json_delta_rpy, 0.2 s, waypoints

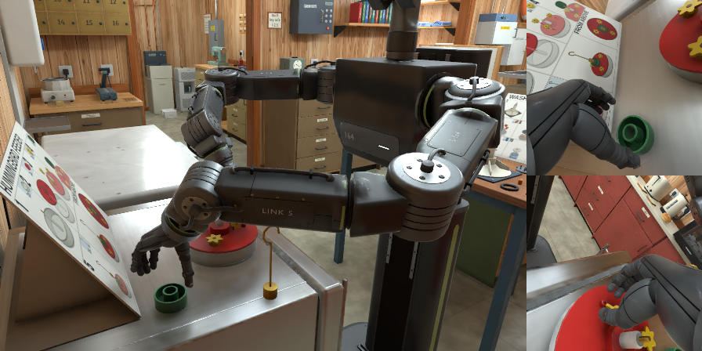R 431 -49 72, 1 1 -100, -48 88 1, 23, tips 12 22 104, 18 58 105, 3 58 105, -11 58 103, -23 60 92. L 634 84 61, 0 0 -100, -50 86 0, 74, tips 12 4 104, 17 -83 106, 3 -83 106, -11 -83 102, -23 -83 88. Base. Camera 757 639 443, -45 -82 -35, -88 48 1

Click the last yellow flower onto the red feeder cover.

{"right": {"position": {"x": 8.1, "y": 27.2, "z": 32.3}, "rotation": {"roll": -0.5, "pitch": 0.3, "yaw": -5.4}, "grip": 0.19, "thumb": {"thumb_x": 0.5, "thumb_y": 7.5, "thumb_z": -0.8}, "index": {"index_x": 0.0, "index_y": -3.1, "index_z": 0.0}, "middle": {"middle_x": 0.0, "middle_y": -2.7, "middle_z": 0.0}, "ring": {"ring_x": 0.0, "ring_y": -3.0, "ring_z": -0.2}, "little": {"little_x": 0.0, "little_y": -2.3, "little_z": 0.0}}, "left": {"position": {"x": -0.1, "y": -0.7, "z": -0.1}, "rotation": {"roll": -0.3, "pitch": 0.1, "yaw": 0.0}, "grip": 0.91, "thumb": {"thumb_x": 0.1, "thumb_y": -0.4, "thumb_z": 0.0}, "index": {"index_x": -0.1, "index_y": 0.1, "index_z": 0.0}, "middle": {"middle_x": 0.0, "middle_y": -0.2, "middle_z": 0.0}, "ring": {"ring_x": 0.0, "ring_y": -0.2, "ring_z": 0.0}, "little": {"little_x": 0.1, "little_y": 0.2, "little_z": -0.4}}, "base": {"forward": 0.0, "left": 0.1, "turn_left": 0.0}}
